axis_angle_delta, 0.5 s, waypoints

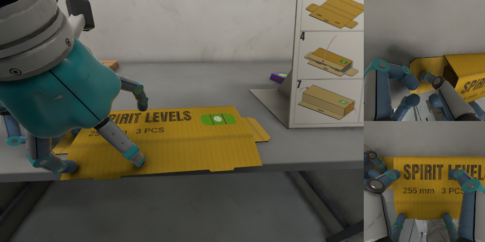R 336 9 55, 41 -12 -91, -81 -51 -30, 104, tips 0 -59 123, 59 0 123, 0 59 123, -61 0 123. L 417 83 15, -9 -34 -94, 56 -79 24, 6, tips 0 0 123, 19 0 91, 0 -20 91, -19 0 91. Base. Head -21 36. Camera 157 -31 185, 75 -29 -59, -36 -93 0

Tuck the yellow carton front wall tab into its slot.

right position: 0.9 -0.3 -1.5; rotation: -1.00 0.05 0.08 0.5; gripper: 10.4; thumb: 0.0 0.0 0.0; index: 0.0 0.0 0.0; middle: 0.0 0.0 0.0; ring: 0.2 0.0 0.1
left position: 0.0 0.1 -0.9; rotation: 0.75 0.65 0.12 0.6; gripper: 1.6; thumb: 0.0 1.0 0.5; index: 0.0 0.0 0.0; middle: 0.0 0.0 0.0; ring: 0.0 0.0 0.0
base: 0.0 0.0 0.0
